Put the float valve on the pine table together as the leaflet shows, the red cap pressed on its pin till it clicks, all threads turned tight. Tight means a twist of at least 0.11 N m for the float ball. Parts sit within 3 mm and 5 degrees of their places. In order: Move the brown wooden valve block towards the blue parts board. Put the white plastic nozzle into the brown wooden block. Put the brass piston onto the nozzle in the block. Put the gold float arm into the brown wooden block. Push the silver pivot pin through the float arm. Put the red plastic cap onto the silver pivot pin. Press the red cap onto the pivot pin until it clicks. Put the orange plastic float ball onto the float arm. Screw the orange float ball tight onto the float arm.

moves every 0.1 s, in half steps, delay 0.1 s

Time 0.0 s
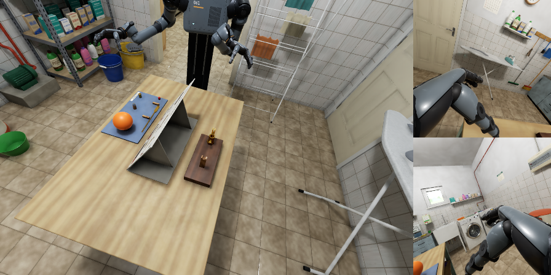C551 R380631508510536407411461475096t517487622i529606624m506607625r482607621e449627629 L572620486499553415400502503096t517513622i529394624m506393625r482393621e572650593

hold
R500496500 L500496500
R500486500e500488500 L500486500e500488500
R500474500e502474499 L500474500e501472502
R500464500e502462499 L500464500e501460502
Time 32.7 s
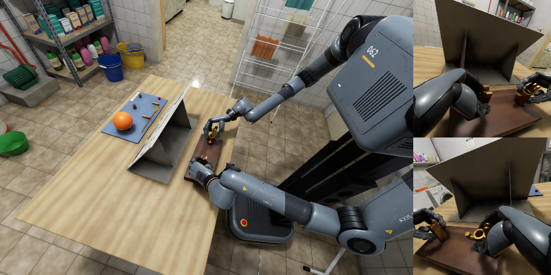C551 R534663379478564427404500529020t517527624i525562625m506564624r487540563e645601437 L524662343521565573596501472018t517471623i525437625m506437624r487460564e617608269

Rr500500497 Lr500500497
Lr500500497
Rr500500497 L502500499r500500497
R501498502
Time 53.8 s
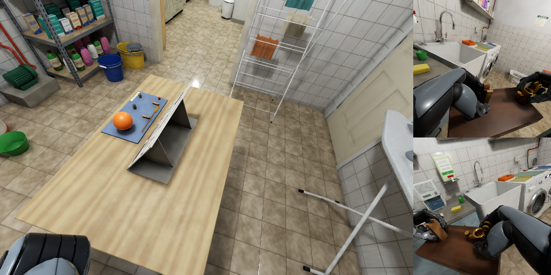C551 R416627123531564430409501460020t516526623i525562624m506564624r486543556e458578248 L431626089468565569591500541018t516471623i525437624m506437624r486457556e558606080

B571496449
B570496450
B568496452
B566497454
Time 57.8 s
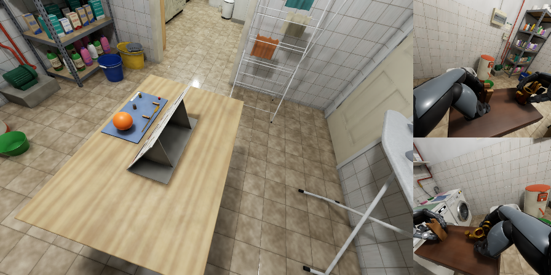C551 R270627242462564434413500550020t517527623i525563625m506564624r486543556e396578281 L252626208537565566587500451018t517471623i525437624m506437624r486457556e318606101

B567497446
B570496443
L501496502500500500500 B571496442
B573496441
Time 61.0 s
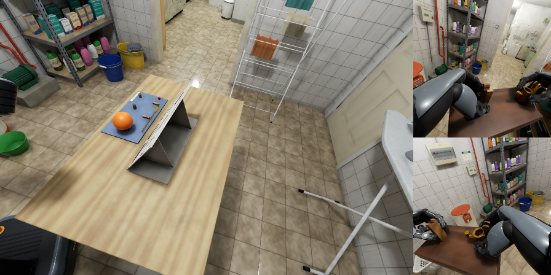C551 R269627384427564476469500595020t517527623i525563625m506564624r486543556e388578329 L233626371572565524531501405018t517471623i525437624m506437624r486457556e210606247

B518500483
B527500476
R504500505 L502498506 B536499471
B544499464
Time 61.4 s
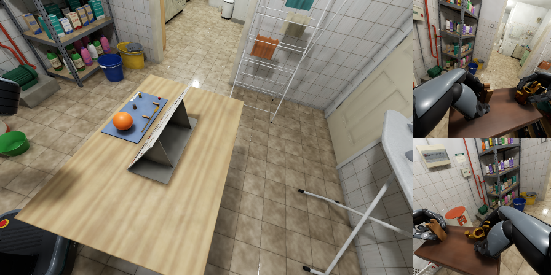C551 R276626395425564483477500597020t517527623i525563625m506564624r486543556e390578331 L239626386574565518523501403018t517471623i525437624m506437624r486457556e206606265

B550499457
B557498449
B562497442
R506498501 B565497437
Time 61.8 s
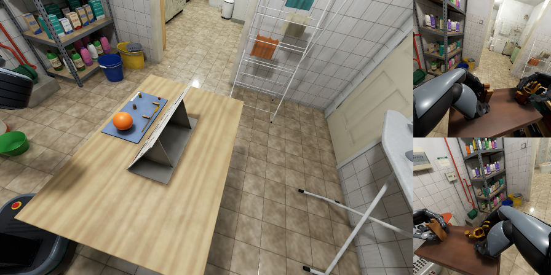C551 R292626419424564494493500600020t517527623i525563625m506564624r486543556e394578337 L254626416576565506507501400018t517471623i525437624m506437624r486457556e202606301

L504496502 B566497437
B569496434
B568496433
R502494496 L500494497 B567496435
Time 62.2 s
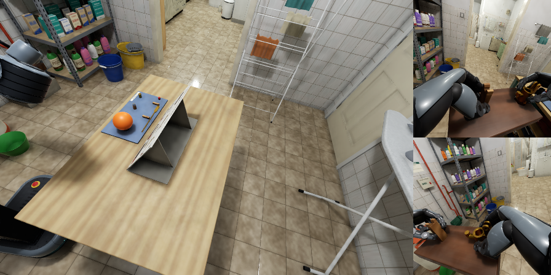C551 R317627445424564510513500599020t517527623i525563625m506564624r486543556e401578343 L279626449576565491487500401018t517471623i525437624m506437624r486457556e206606346

B564496439
B561497442
B557497446
B550498452
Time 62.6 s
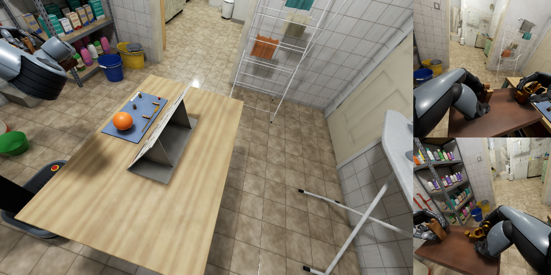C551 R344627463427564523531501595020t517527623i525563625m506564624r486543556e408578348 L308626474573565477470500405018t517471623i525437624m506437624r486457556e216606386

B543498458
B536499466
L494492492 B527499474
R495494494 B518499484
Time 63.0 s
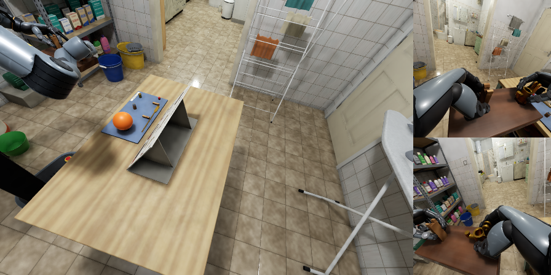C551 R362627471430564531541501591020t517527623i525563625m506564624r486543556e413578350 L327626486570565469459500409018t517471623i525437624m506437624r486457556e226606409

B509499492
B502500496
L493492495 B499500493
R496494495 B499500485
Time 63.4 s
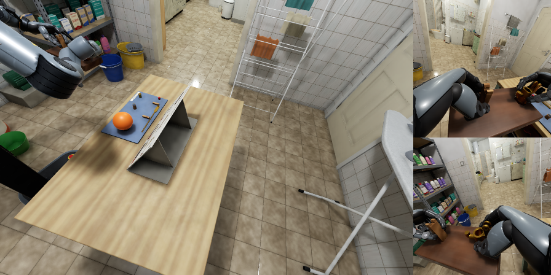C551 R363627472430564532542500591020t517527623i525563625m506564624r486543556e413578350 L329626487569565468458500409018t517471623i525437624m506437624r486457556e227606412

L499494498 B500500477
R504496499 B500500471
B500500466
L500494497 B500500461
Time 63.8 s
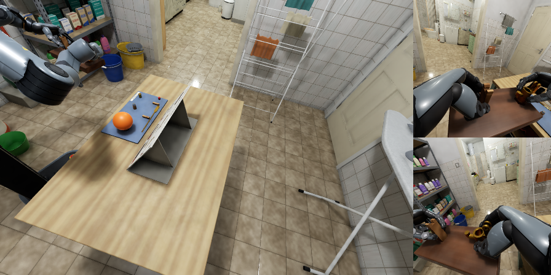C551 R371627466433564537549501587020t517527623i525563625m506564624r486543556e411578341 L338626485567565463451500413018t517471623i525437624m506437624r486457556e230606417

B500500456
B500500452
R499496496 B500500446
B500499442
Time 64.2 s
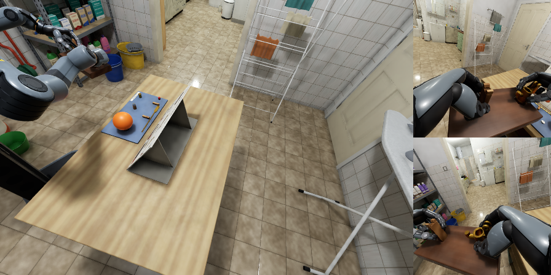C551 R383627454439564547561500579020t517527623i525563625m506564624r486543556e405578325 L353626477561565454439500421018t517471623i525437624m506437624r486457556e237606426

B500499437
R499496496 B499499433
L497494497 B499499428
R499496496500500500500 L497494497 B500499424
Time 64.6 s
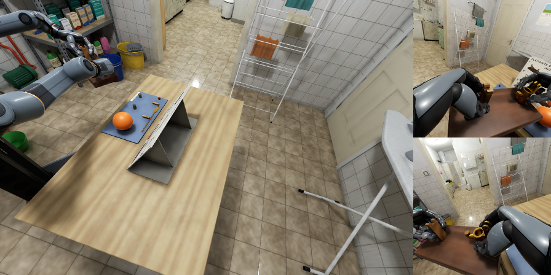C551 R397627435450564558576500565020t517527623i525563625m506564624r486543556e392578304 L372626464550565442424500435018t517471623i525437624m506437624r486457556e248606437

B500499422
B499499421
B499499418
R495494497 B500499416
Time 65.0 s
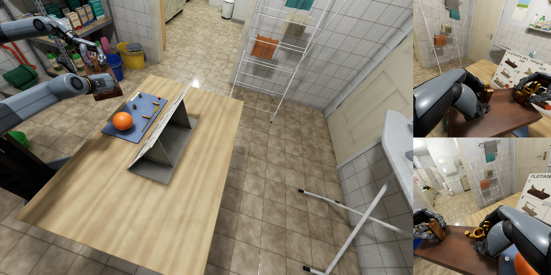C551 R409627409465564568589501545020t517527623i525563625m506564624r486543556e372578283 L391626443535565432411500455018t517471623i525437624m506437624r486457556e265606447

B500499416
B499499415
B499499414
B499499414
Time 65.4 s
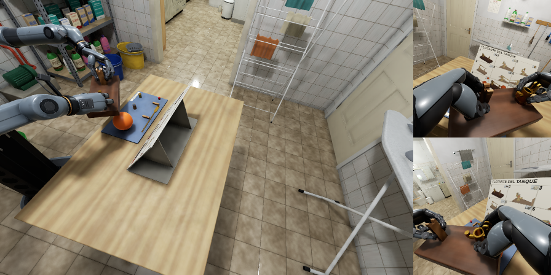C551 R414627380484564575598501521020t517527623i525563625m506564624r486543556e346578267 L405626417516565426402500479018t517471623i525437624m506437624r486457556e284606452

B499499415
B499499417
B499499418
B499499422
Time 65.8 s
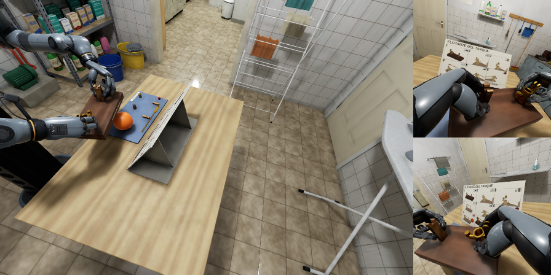C551 R411627350503564576600501495020t517527623i525563625m506564624r486543556e317578258 L412626388497565424400500504018t517471623i525437624m506437624r486457556e303606453

B499499425
B499499428
B499499431
B499499436
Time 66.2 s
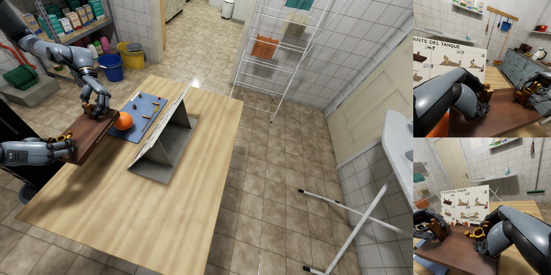C551 R402627326520564574596501474020t517527623i525563625m506564624r486543556e290578256 L412626362480565426403500526018t517471623i525437624m506437624r486457556e320606450

Rt503533487i499484494 B499499440
B499499445
B499499450
R500496503 B499499455
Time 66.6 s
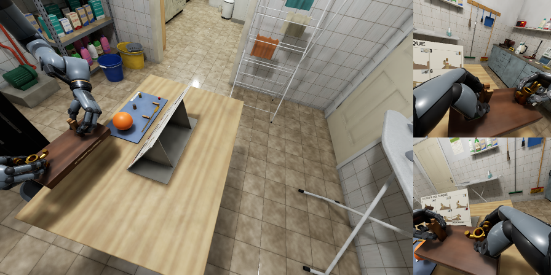C551 R392627308532564569591501458020t516527623i525563625m506564624r486543556e270578259 L408626343468565431409500542018t517471623i525437624m506437624r486457556e332606445

B499499461
B500499467
R497494503 L498494504 B500499473
B499499479
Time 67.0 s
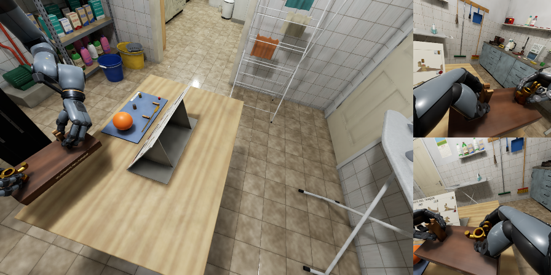C551 R385627299539564566585501448020t516527623i525562625m506564624r486543556e258578263 L403626332461565434414501551018t517471623i525437624m506437624r486457556e339606441

B499499486
R498496504 L499494506 B500499491
hold
hold
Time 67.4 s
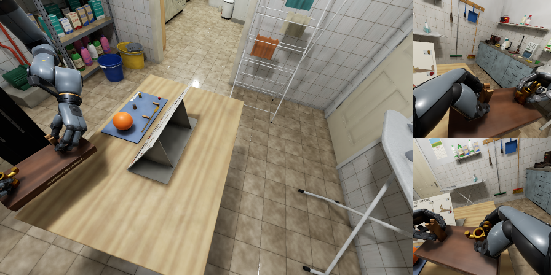C551 R382627296541564564584501446020t516527623i525562625m506564624r486543556e255578264 L402626329459565436416501554018t517471623i525437624m506437624r486457556e341606440

hold
hold
hold
R501496502 L503494503 B500500500
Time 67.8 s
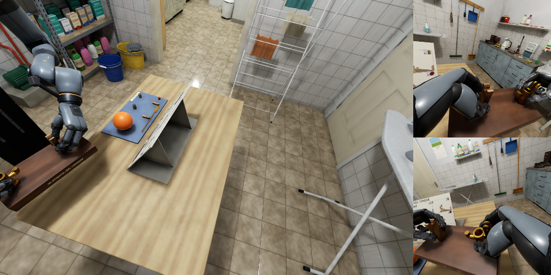C551 R382627297541564564584501446020t516527623i525562625m506564624r486543556e255578264 L402626329459565436416501554018t517471623i525437624m506437624r486457556e341606440

R507498502 L507496505
R512500505500498500500 L512498508500498500500
R515502506500496500500 L515500509
R519504505500494500500 L516504510500496500500
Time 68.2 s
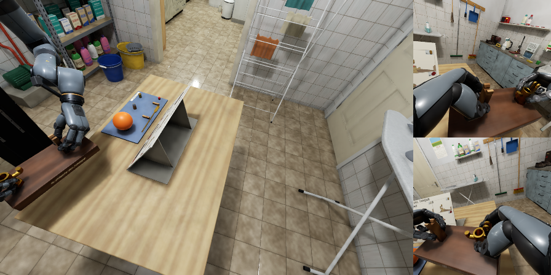C551 R385628297540564565585501447020t516527623i525562625m506564624r486543556e258579263 L405626330460565435415500553018t517471623i525437624m506437624r486457556e342606440

R521508506500494500500 L513508513500494500500
R521512506499492498500 L511512514500492500500
R519514508499490498500 L510514515499490498500
R521518506500490500500 L510518515499490498500
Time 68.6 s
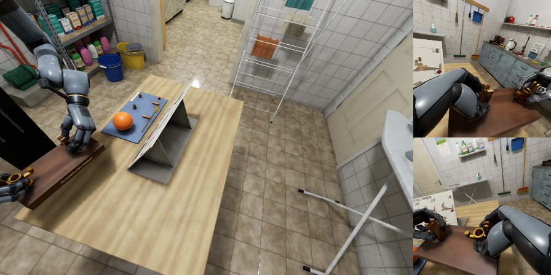C551 R390631299537565567588500452020t516527623i525562625m506564624r486543556e265579261 L408630332464565433412501548018t517471623i525437624m506437624r486457556e340606440

R522522505500488500500 L508522516500488500500
R524526507500486500500 L506526516500486500500
R524528507500486500500 L506528516500486500500
R522530508500486500500 L503532516500486500500t504469488
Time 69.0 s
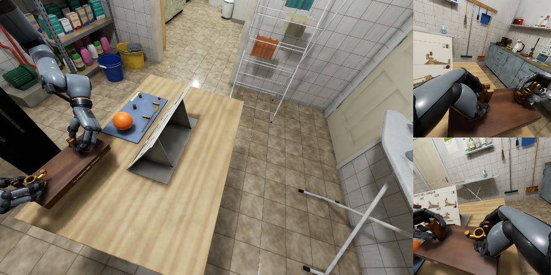C551 R396638300530564570592501460020t516527623i525562625m506564624r486543556e276577258 L410637335470565430408501540018t517471623i525437624m506437624r486457556e335606439

R522534508500484500500t505533486 L503532516500484500500
R522536508500484500500 L500536516500484500500
R519536505500486500500 L499536514500486500500e475498492
R517536504500486500500 L497538513500486500500e486498501
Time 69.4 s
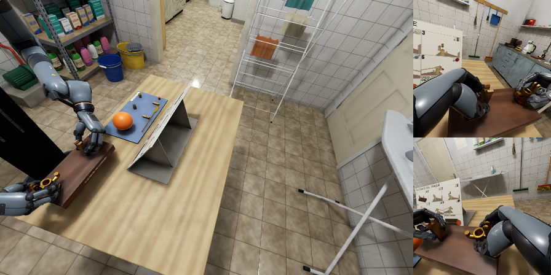C551 R401647302522564573596501471020t516527623i525563625m506564624r486543556e291573256 L411646338478565427404500529018t516471623i525437624m506437624r486457556e328606436

R514534504499488498500 L498534510500486500500e493498504
R511530504499490498500 L498530510500488500500e494498502
R508530504500490500500 L496530508499492498500e497498503
R507526502500492500500 L496528508499494498500e501498502
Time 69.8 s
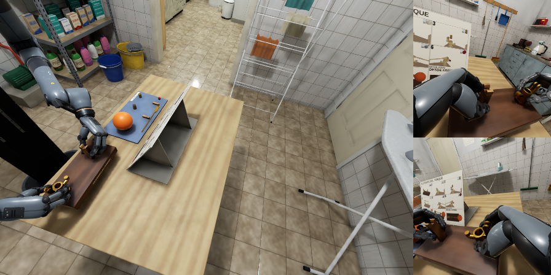C551 R404655302516564575598500479020t517527623i525563625m506564624r486543556e303571258 L411654340484564425402500521018t516472623i525437624m506437624r486457556e327606437

R507524502500494500500 L497524505502494499500e497500497
R504520502498496501500 L498518504502494499500
R498514501 L498512504
R497508500500498500500 L498506504
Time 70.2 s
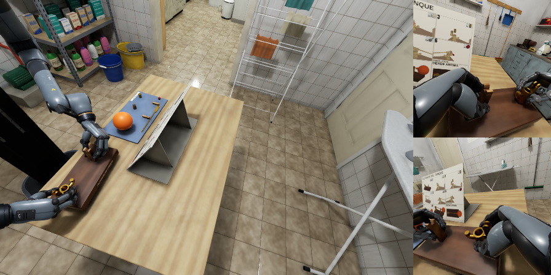C551 R405660303514565575598501482020t517527623i525563625m506564624r486543556e308572260 L411659340487565425402500517018t516472623i525437624m506437624r486457556e326606436

R497504500 L497502503
hold
R497496500
hold
hold
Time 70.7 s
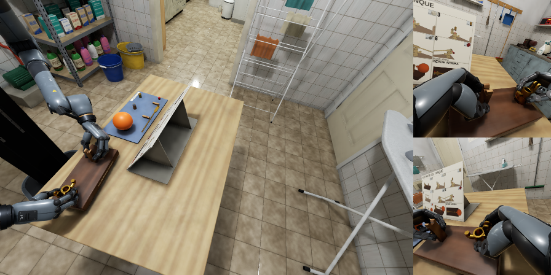C551 R405661303513565575598501482020t517527623i525563625m506564624r486543556e309573261 L411660340487565425402501517018t516472623i525437624m506437624r486457556e327606436

hold
Lt506469487m500516492
hold
L498494504
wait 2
R497496500
R497500500 L497498503
R497504500 L497502503
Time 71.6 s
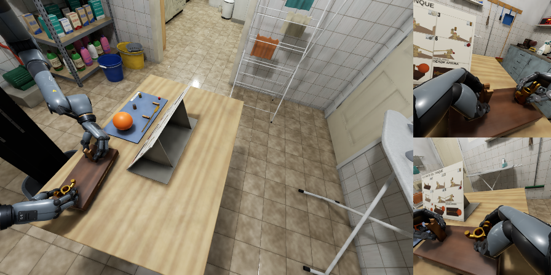C551 R405662303513565575598501482020t517527623i525563625m506564624r486543556e309573261 L411660340487565425402501517018t517471623i525437624m506437624r486457556e327606436

R497504500 L500504503
R497504500 L500502503
R497504500 L500502503
R497504500 L500502503
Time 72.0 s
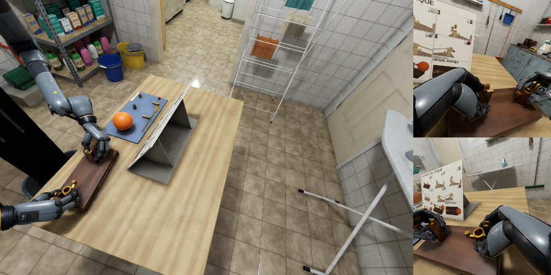C551 R405663303513565575598501482020t517527623i525563625m506564624r486543556e309574262 L411662340487565425402500517018t517471623i525437624m506437624r486457556e327606436

R497502500 L500502503
R497504500 L497502503
R497496500 L498494501
hold
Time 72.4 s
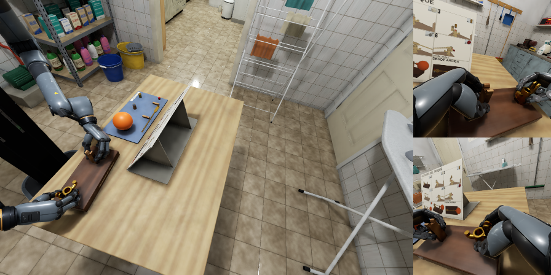C551 R405664303513565575598500482020t517527623i525563625m506564624r486543556e310574263 L411663340487565425402501517018t517471623i525437624m506437624r486457556e328606436

hold
hold
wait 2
R497500500 L500498503
R498506501t503525492i499488496m500488495 L498506501t504476492i499511496m500513494
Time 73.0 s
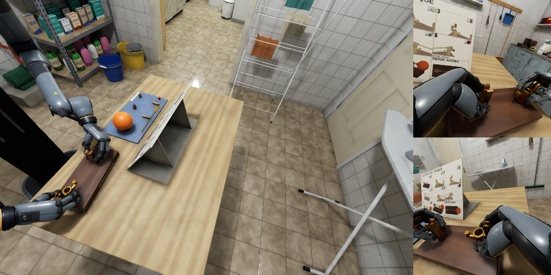C551 R405664303513565575598500482020t517527623i525563625m506564624r486543556e310575263 L411663340487565425402501517018t517471623i525437624m506437624r486457556e327606436

Rt501509498i500496499m500496499 L498506501t501492498i500504499m500504498
Rt500499500i500501500m500501500 Lt500501500i500499500m500499500
Rt500499500i500501500m500501500 Lt500501500i500499500m500499500
Rt500499500i500502500m500502500 Lt500501500i500498500m500498500
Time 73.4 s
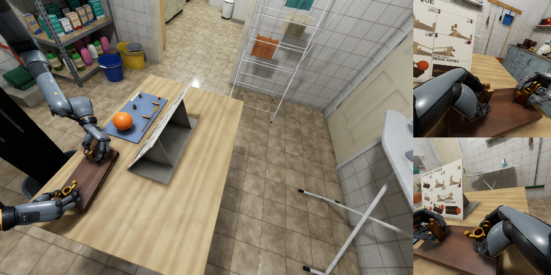C551 R405664303513565575598500482024t517525623i525564625m506566624r486543556e310575263 L411663340487565425402501517022t517474623i525436624m506436624r486457556e328606436

Rt500498500i500502500m500502500 Lt500502500i500498500m500498500
Rt500495500i501507500m500506500r500499502 Lt500505500i501494500m500494500r500501502
Rt500490500i501512500m500513500r500499505 Lt500511500i501489500m500489500r500501505
Rt500489500i501513500m500518500r500499506 Lt500512500i501487500m500487500r500501506
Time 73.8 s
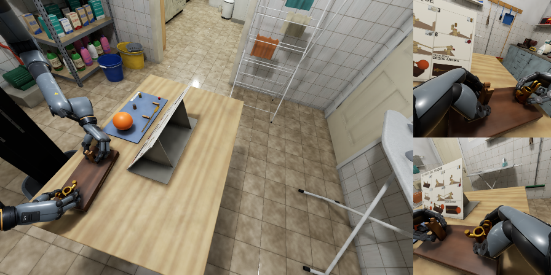C551 R405665303513565575598500482034t517520623i526571625m506571624r487542558e310575263 L410664341487565425402501517032t517478623i526429624m506430624r487458558e328606436

Rt500493500m500511500r500499505 Lr500501505
Rm500503500r500499505 Lt500504500r500501505
Rr500499504 Lr500501504
R500498500m500498500r500499503 L500498500r500501503
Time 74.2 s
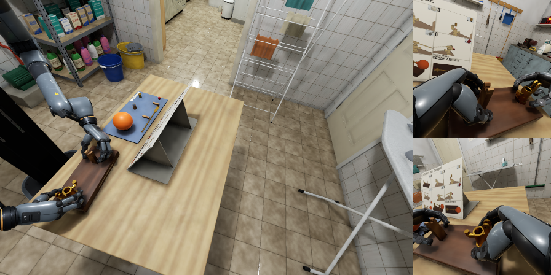C551 R405665303513565575598501482051t517513623i527580625m506581624r487541565e310575263 L410664341487565425402501517050t517487623i527420624m506420624r487459565e328606436

R500492503 L500492497r500500502
R498484504r500500501 L502484496r500500501
R499474506 L501474494
R499464508 L498466491e498498504
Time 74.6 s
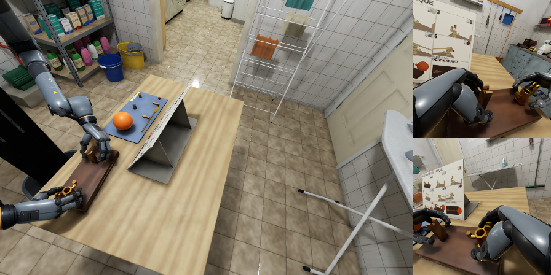C551 R405662304513565575598501482051t517513623i527580625m506581624r487540566e309573262 L411661340487565425402501517050t517487623i527420624m506420624r487460566e327606435

R499454511 L500456490e503498510
R498448510 L502448490e507496515
R500436510 L501436489e507496515
R500426513 L500430490
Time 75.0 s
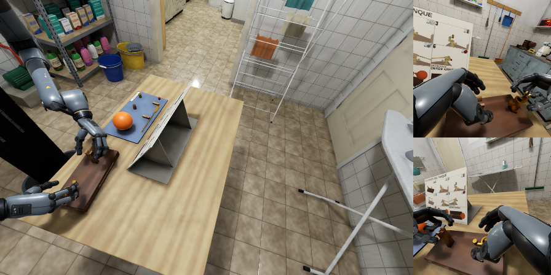C551 R404650306513565575598500482051t517513623i527580625m506580624r487540566e304568257 L411649337487565425401501517050t517487623i527420624m506420624r487460566e328605438

R499426508 L499428493
R498430507 L499430493
R498438504 L499438496
R500448503 L500446497
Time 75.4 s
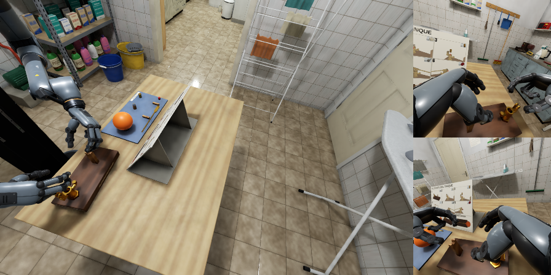C551 R404635307513565575598501482050t517513623i527580625m506580624r487540566e301560252 L411634336488565425401501517050t517487623i527420624m506420624r487460566e327605438

R501456502 L502456499
R501466502 L500466500
R500478500 L500478500
R498488501 L499488498
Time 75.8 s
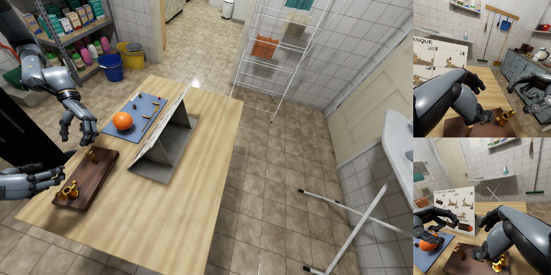C551 R404627308513565575598501482050t517513623i527580625m506580624r487540566e300555250 L411627336488565425401501517050t517487623i527420624m506420624r487460566e328605438

R500494500 L499494498
hold
hold
hold
hold
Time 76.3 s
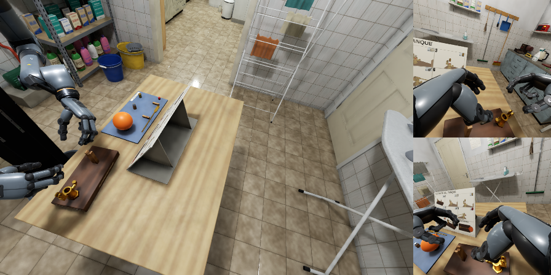C551 R404627308513565575598501482050t517513623i527580625m506580624r487540566e300554250 L411626336488565425401501517050t517487623i527420624m506420624r487460566e328605438

hold
hold
R502502499 L502500499
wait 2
L500500500
hold
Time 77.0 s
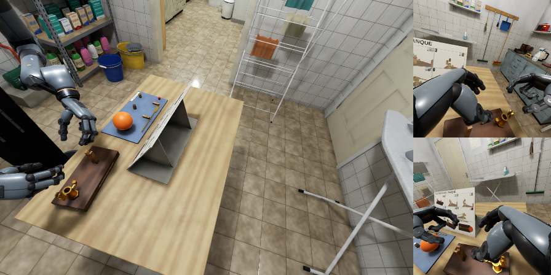C551 R405627307513565575598501482050t517513623i527580625m506580624r487540566e300554250 L411626336488565425401501517050t517487623i527420624m506420624r487460566e328606438

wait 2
Re502492499
hold
R500498500
hold
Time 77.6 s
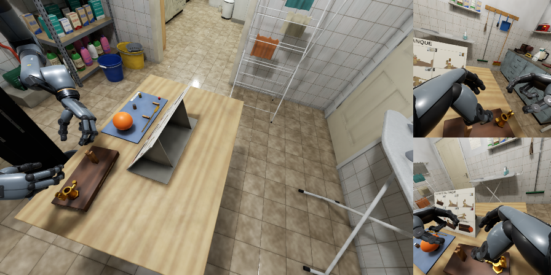C551 R405627307513564575598500482050t517513623i527580625m506580624r487540566e301553250 L411626336488565425401501517050t517487623i527420624m506420624r487460566e328606438

hold
Re483522501
Re468546505
Re453574512
Re437604521
Re447584515
Re461560509
Re473540504
Re483522501
Re487514500
Re490512500
Re490512500
Re490512500
Re490512500
Re490512500
Re490512500
Re490512500
Re490512500
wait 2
Le513498513
Le535492536
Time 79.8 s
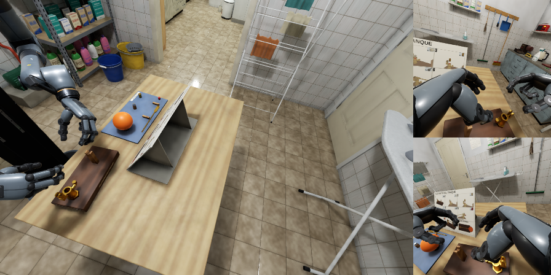C551 R405627307513565575598501482050t517513623i527580625m506580624r487540566e301553250 L411626336488565425401501517050t517487623i527420624m506420624r487460566e329605439

L501500502e551486549
Le553480549
Le555478545
L500500500e555476542
